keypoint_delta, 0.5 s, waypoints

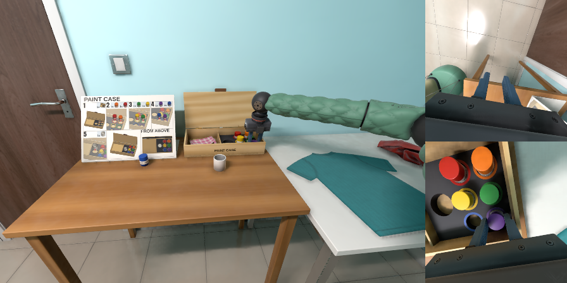R 207 392 771, -2 98 17, 100 0 10, 35. L -712 282 430, -1 100 0, -5 0 100, 29. Base. Camera 1245, 0 45 89, 100 0 0

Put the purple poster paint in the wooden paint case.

R500500499485500500515500502 L500500500 B500500500
